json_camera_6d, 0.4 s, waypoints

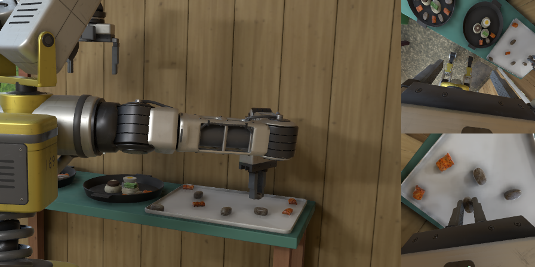R 155 167 1396, -4 99 16, -70 9 -71, 21. L -291 -174 1358, -3 99 16, 100 4 -6, 110. Base. Camera 422, 3 -99 -16
{"right": {"position": [0.155, 0.167, 1.396], "rotation": [0.711, 0.136, -0.690, -0.702, 0.087, -0.706], "gripper": 0.021}, "left": {"position": [-0.291, -0.174, 1.358], "rotation": [0.068, -0.153, 0.986, 0.997, 0.044, -0.062], "gripper": 0.110}, "base": [0.000, 0.000, 0.000]}

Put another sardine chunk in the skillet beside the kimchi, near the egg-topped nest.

{"right": {"position": [0.006, 0.136, 1.462], "rotation": [0.952, 0.084, -0.295, -0.304, 0.140, -0.942], "gripper": 0.019}, "left": {"position": [-0.292, -0.174, 1.359], "rotation": [0.068, -0.153, 0.986, 0.997, 0.043, -0.062], "gripper": 0.110}, "base": [0.000, 0.000, 0.000]}
